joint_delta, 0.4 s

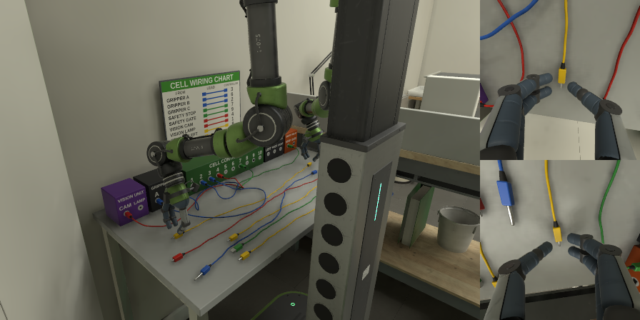R joints 38 -4 80 -24 -99 -40, 300 -443 842, 12 -4 -99, 99 7 12, 23, tips 0 -20 145, 12 19 146, -12 20 147. L joints 21 -13 88 -15 -105 -22, 293 333 842, 12 5 -99, -99 2 -12, 23, tips 0 20 145, 12 -20 146, -12 -20 147. Torso joints 826. Base. Camera -431 777 1397, 65 -66 -38, -72 -70 -2

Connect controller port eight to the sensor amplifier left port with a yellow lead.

R469503465482518496499t500500500i500499500m500500500 L477519451504502525500t500500500i500500500m500500500 B500500500
